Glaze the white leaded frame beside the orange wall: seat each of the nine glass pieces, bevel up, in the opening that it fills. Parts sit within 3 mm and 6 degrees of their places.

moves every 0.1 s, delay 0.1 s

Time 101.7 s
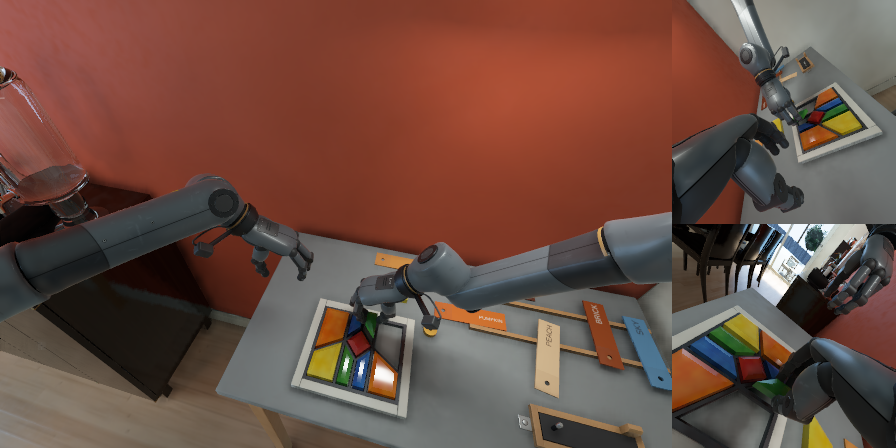C545 R520657337500600500404500526018t517530623i525564625m506564624r486542556e595549296 L471631349500600500400500500059t516491623i527416625m506416625r487460566e390572286

R500505500
R501504500
R500502500
hold
hold
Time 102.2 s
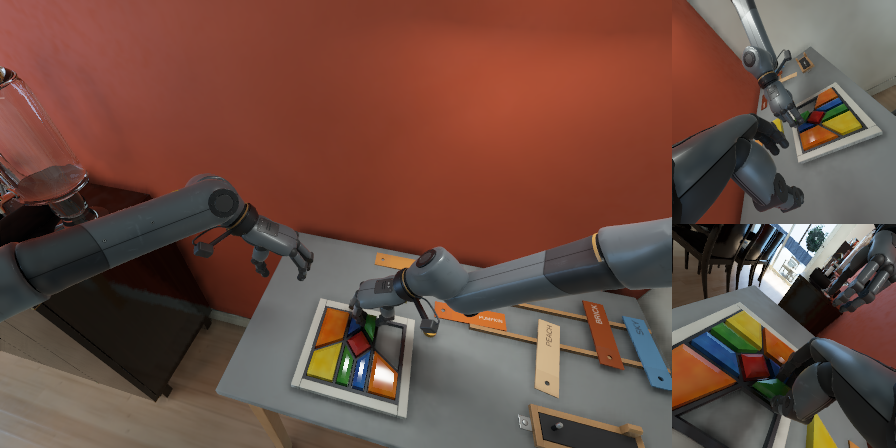C545 R519660337500600501403500526018t517530623i525564625m506564624r486542556e595551296 L471631349500600500400500500059t516491623i527416625m506416625r487460566e390572286

hold
R500501499501500503500
R501502499502500506500
R503502498502500507500
R503501499502500507500
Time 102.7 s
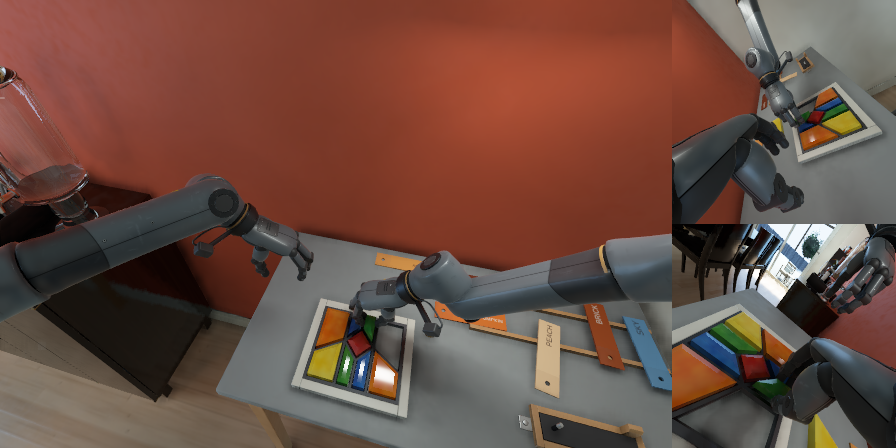C545 R519660337495600503403494525018t517530623i525564625m506564624r486542556e598555294 L471631349500600500400500500059t516491623i527416625m506416625r487460566e390572285

R502502499502500507500
R502502499502500506500
hold
hold
R499500500500500501500
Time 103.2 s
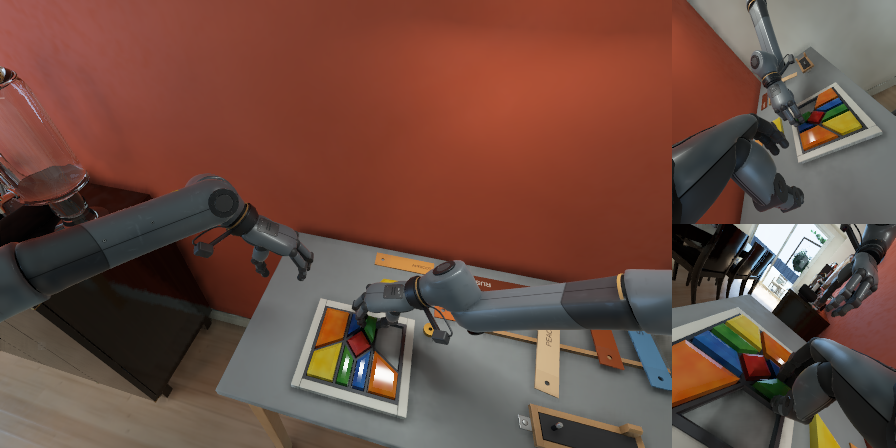C545 R520661337486599506404485525018t517530623i525564625m506564624r486542556e604563287 L471631349500600500400500500059t516491623i527416625m506416625r487460566e390572286

hold
R500500500
Rt502511497i500494498m500495499
Rt500504499i500498499m500498499
R500499499t500499500i500501500m500501500
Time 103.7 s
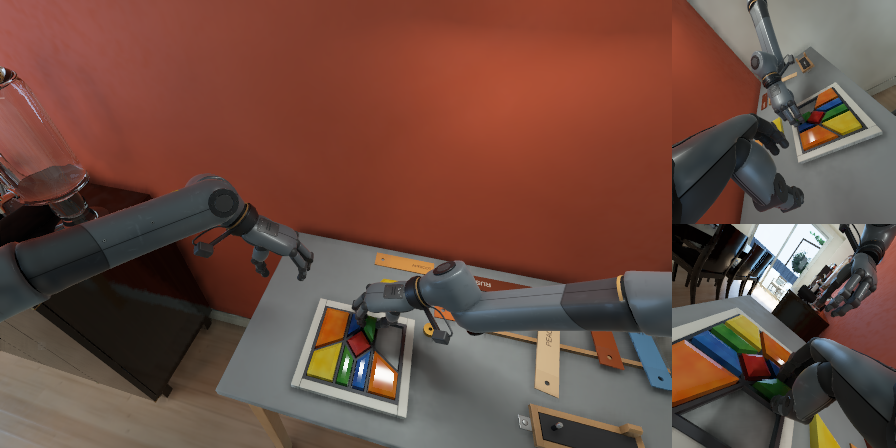C545 R520661337485599506405484525018t517529623i525564625m506564624r486542556e605564287 L471631349500600500400500500059t516491623i527416625m506416625r487460566e390572286

Rt500499500i500501500
R500499500t500498500i500502500m500502500
Rt500498500i500502500m500503500
Rt500496500i500504500m500504500
Rt500497500i500504500r500499503
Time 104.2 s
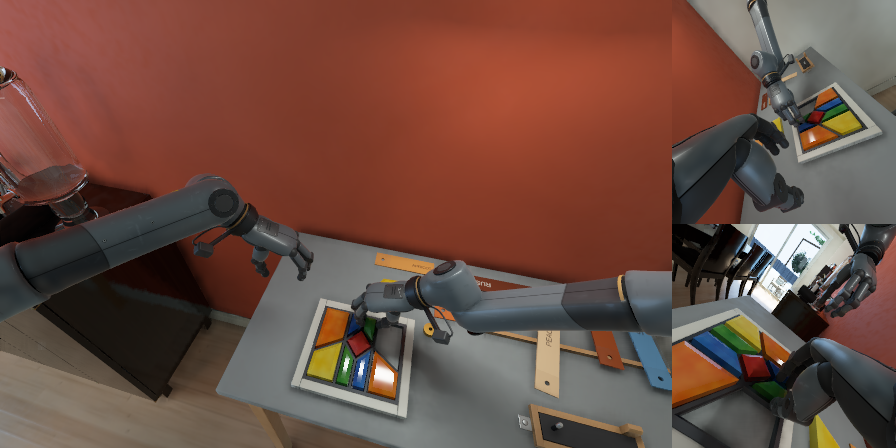C545 R520661337485599506405484525024t517526624i525566625m506567624r486542556e605564287 L471631349500600500400500500059t516491623i527416625m506416625r487460566e390572286

R500499500r500498506
R500493500t500494500i501508500m500506500r500498507
R500487500500501499500t500489500i501513500m500511500r500499506
R502486503500505499500t500484500i501516500m500516500r500500504
R504489507500511499500t500484500i501515500m500516500r500500503
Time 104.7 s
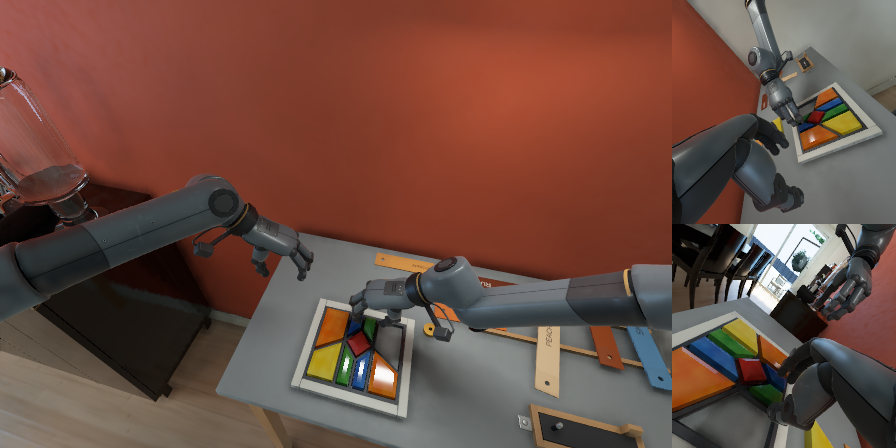C545 R520657337486599506405484526044t517517624i526578625m506577624r487540564e605561287 L471631349500600500400500500059t516491623i527416625m506416625r487460566e390572286

R507495511499520498500
R509498516498528498500t500494500
R510500519498533497500
R511500520497535497500
R511500520497536498500
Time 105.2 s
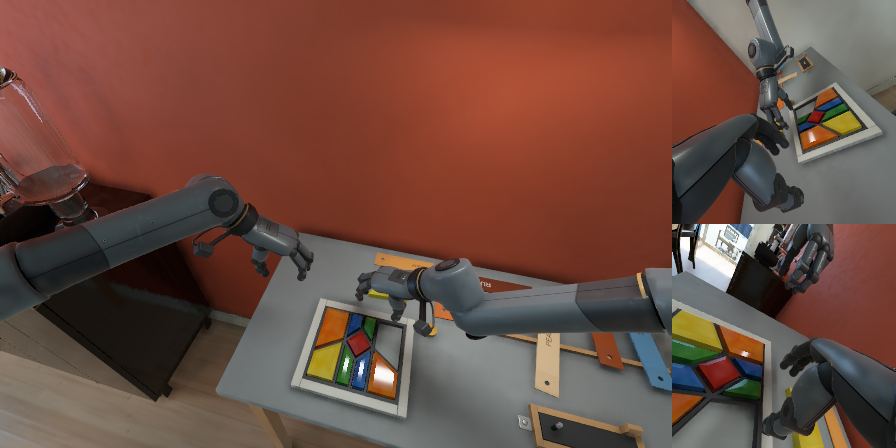C544 R524655345493599508427489567071t516503624i528590625m506590624r487540566e607560285 L471631349500600500400500500059t516491623i527416625m506416625r487460566e390572286

R511500521497536498500e492506507
R512500522497536498500e488504511
R512500522497536498500e486506512
R511500521497535499500e485507512
R510500519497532500500e484508512
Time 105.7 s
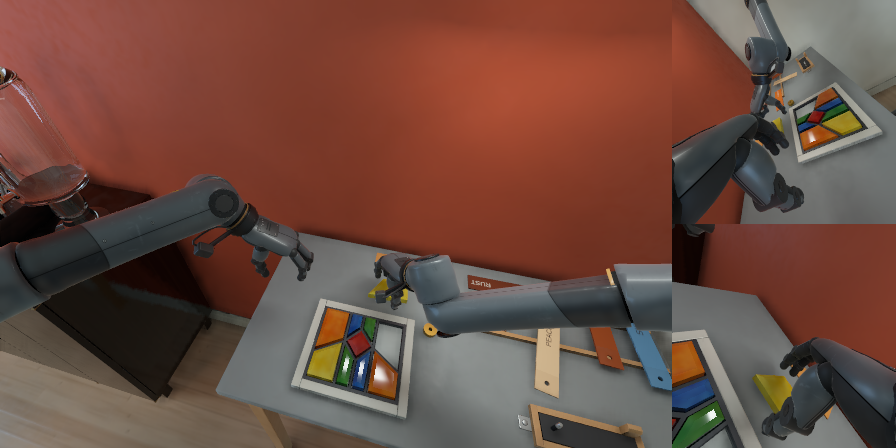C545 R532655356499600503485497599071t516503624i528590625m506590624r487540566e603562289 L471632349500600500400500500059t516491623i527416625m506416625r487460566e390572286

R507502516498525500500e486507510
R505505510498517499500
R503504505499508499500
R501501502500502500500
R501500500
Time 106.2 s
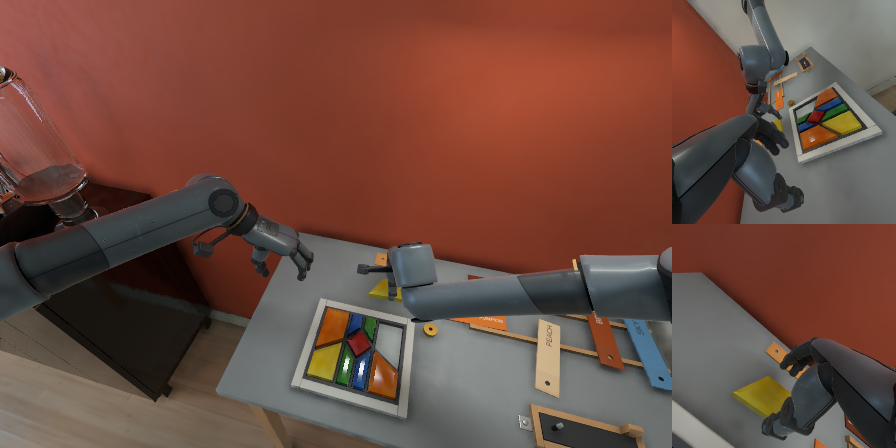C545 R535657362500600499519501598071t516503624i528590625m506590624r487540566e597565293 L471631349500600500400500500059t516491623i527416625m506416625r487460566e390572285

hold
hold
R499500500
R499504500t500504500i500495500m500495500
R500511500
R501516500t500504500m500495500
